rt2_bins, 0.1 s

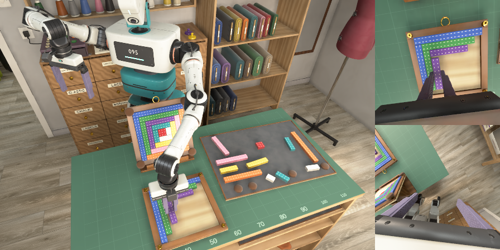R 424 -117 343, 0 0 -100, 0 -100 0, 128. L 628 383 62, 0 0 -100, -64 77 0, 23. Base. Camera 1059 620 939, -69 -27 -68, -36 93 0

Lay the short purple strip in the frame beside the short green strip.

0 128 128 128 128 128 128 0 128 128 124 128 128 128 255 128 128 128
